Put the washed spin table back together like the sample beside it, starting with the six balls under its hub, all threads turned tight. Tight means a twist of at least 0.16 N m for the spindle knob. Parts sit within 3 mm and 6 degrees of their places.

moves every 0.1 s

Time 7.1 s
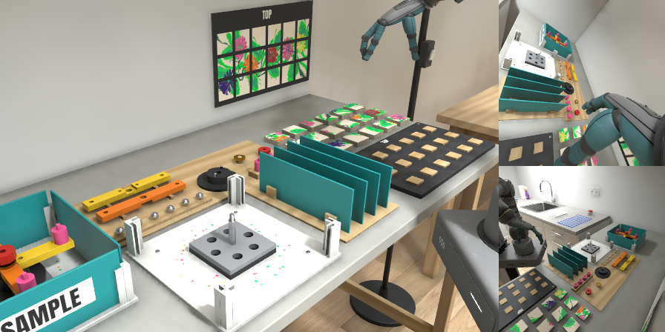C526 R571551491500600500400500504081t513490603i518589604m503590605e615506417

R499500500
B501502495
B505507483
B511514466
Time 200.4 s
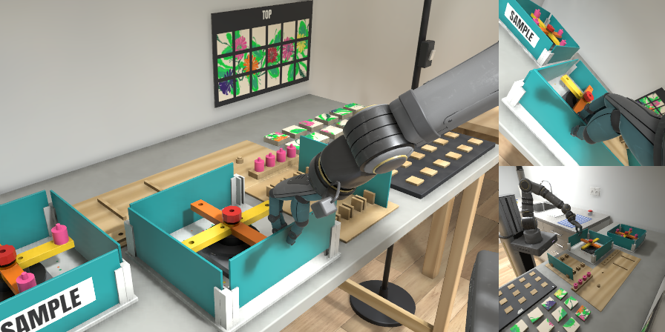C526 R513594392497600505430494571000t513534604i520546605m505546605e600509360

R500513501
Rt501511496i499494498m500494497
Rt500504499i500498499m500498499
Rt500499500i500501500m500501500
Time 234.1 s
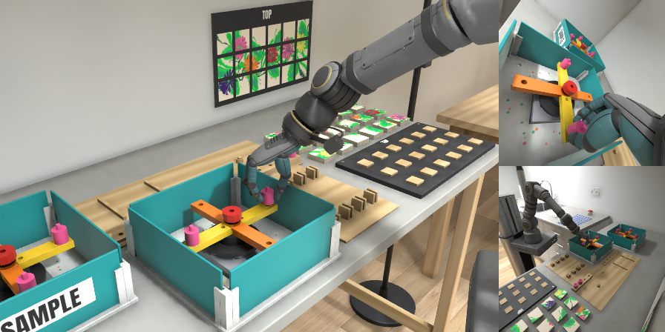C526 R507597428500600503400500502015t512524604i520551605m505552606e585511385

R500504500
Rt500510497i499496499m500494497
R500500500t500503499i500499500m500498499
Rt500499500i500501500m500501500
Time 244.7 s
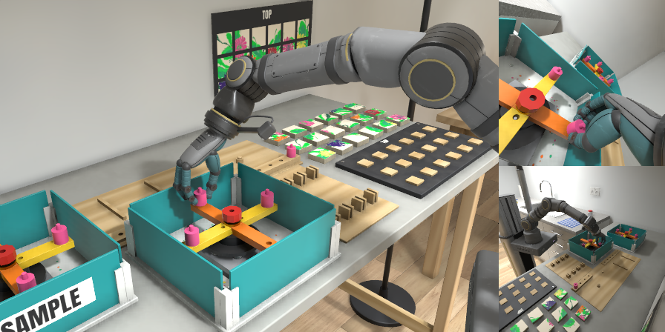C526 R477598429500600500412500452015t513524604i520553605m505551605e560534399

R500500500t500502500i500499500m500499500
R500499500t500499500i500501500m500501500
Rt500499500i500501500m500501500
Rt500498500i500502500m500502500
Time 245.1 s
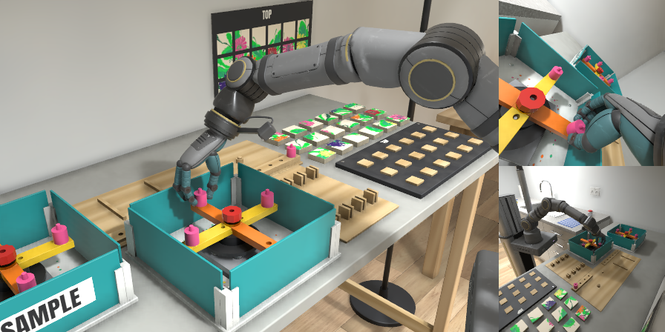C526 R477598429500600500412500452018t512522604i520554605m505553605e560534399

Rt500498500i500503500m500503500
Rt500496500i500505500m500506500
Rm500506500
Rt500498500i500503500
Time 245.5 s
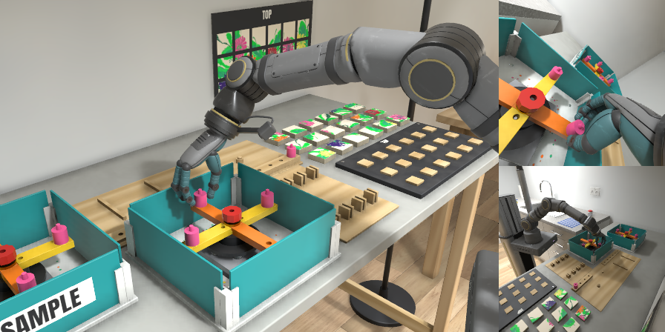C526 R477598429500600500412500452026t512519604i520558605m505558605e560534399

Ri500502500
hold
R500494500
R500484500
R502470504500501500500t500498500i500502500m500502500
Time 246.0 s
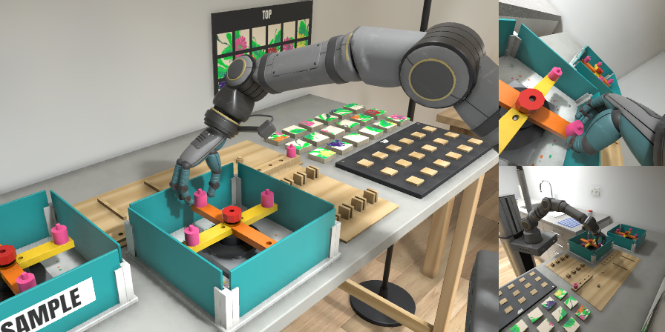C526 R477596429500600500412500452029t512519604i520560605m505560605e560534398

R506455510500503500500
R514452523500507500500
R524459539500512500500
R532474554500517500500
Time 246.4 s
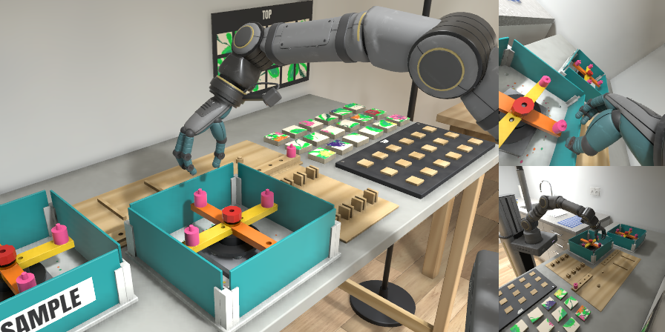C526 R479585433500600500411500455032t512517604i520562605m505562605e563530399

R537491563500520500500
R539505567500522500500
R540514567500522500500
R540519567500521500500e507505518
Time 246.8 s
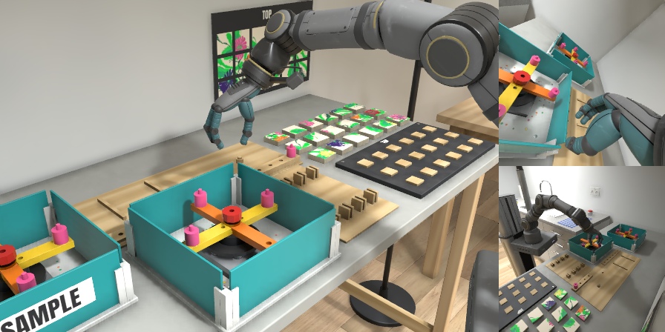C526 R492582454500600500402500478032t512517604i520562605m505562605e568528404

R539522566500521500500
R539523566500521500500
R539523566500521500500
R540523566500521500500
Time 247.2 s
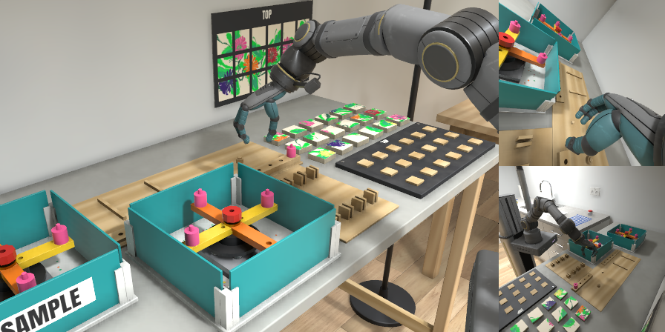C526 R505589475500600500400500501032t512517604i520562605m505562605e570532411

R539523566500521500500
R538523564500521500500
R537522561500520499500
R532519553501518500500
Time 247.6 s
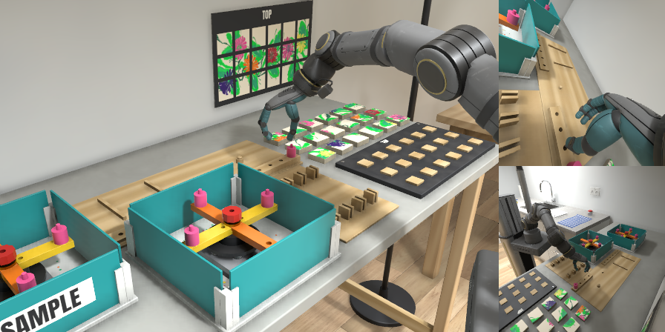C526 R517596495500600499403500524032t512517604i520562605m505562605e573539421

R525514542501514500500
R516509527501509500500
R508504514
R503502506
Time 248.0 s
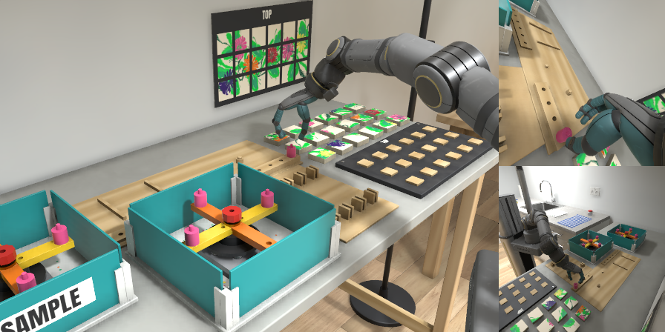C526 R524600506500600500407500536032t512517604i520562605m505562605e576546426

hold
hold
hold
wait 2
R500510499
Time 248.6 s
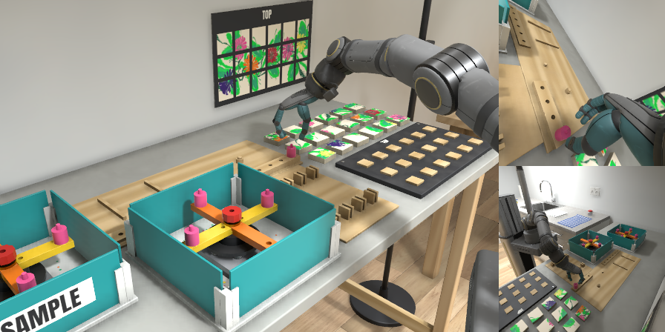C526 R524600507500600500407500536032t512517604i520562605m505562605e576546427

R500520499
R500528499
R500527499t501503500i500498500m500497500
R500520499t501505500i500496500m500495500
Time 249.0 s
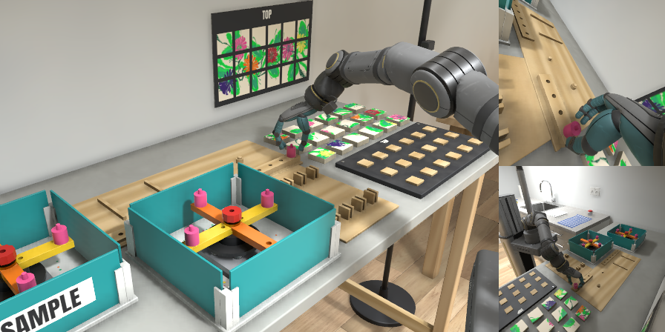C526 R524608506500600500407500536030t512518604i520561605m505561605e575547427

R500511499m500495500
Rt500505500i500496500m500494500
Rt500504500i500496500m500494500
Rt500504500i500496500m500494500
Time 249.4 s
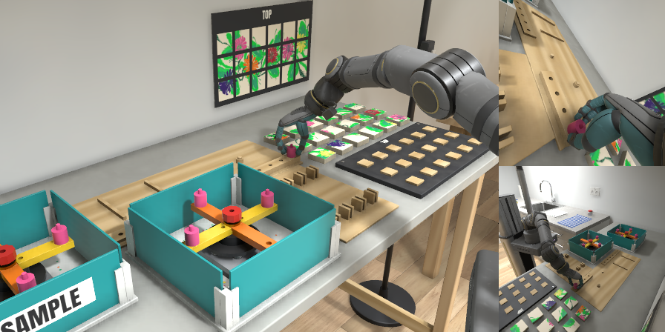C526 R524610506500600500407500536019t513523604i520556605m505554606e575548427

Rt500504500i500496500m500494499
Rt500499500i500496500m500500499
Ri500496500
Rt500502499i499500500m500498499
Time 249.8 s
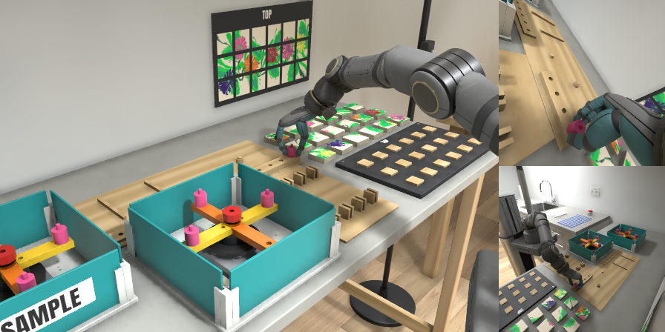C526 R524610506500600500407500536018t513522605i521553605m505553605e575548427

Rt500509498i499499500m500495499
Rt501513497i499498499m500493498
Rt501511498i499496499
hold
